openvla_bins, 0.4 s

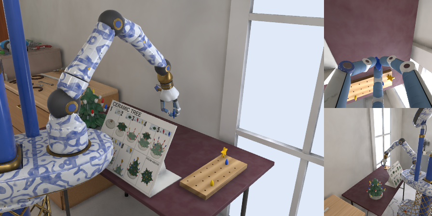R 57 25 1474, 21 83 52, 96 -27 4, 9, tips 0 -12 146, 11 6 146, -11 6 147. Base. Camera 1514, 1 -93 -37

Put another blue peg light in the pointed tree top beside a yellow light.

61 101 151 138 128 126 0 128 128 128 128 128 128 128 128 128 128 128 128
